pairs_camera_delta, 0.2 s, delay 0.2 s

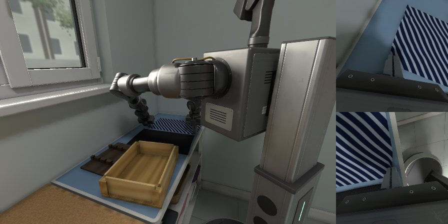R 183 136 1049, 9 89 44, 92 9 -37, 2. L -138 104 1170, 16 54 83, 98 4 -22, 2. Base. Camera 456, -2 -96 -29

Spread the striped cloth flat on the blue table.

R: position x=+0 y=+1 z=+1 rotation rx=-0.1 ry=+0.0 rz=+0.0 grip=+14 | L: position x=+0 y=+1 z=+1 rotation rx=-0.1 ry=-0.1 rz=+0.1 grip=+14 | base forward=+0 left=+0 turn_left=+0.0
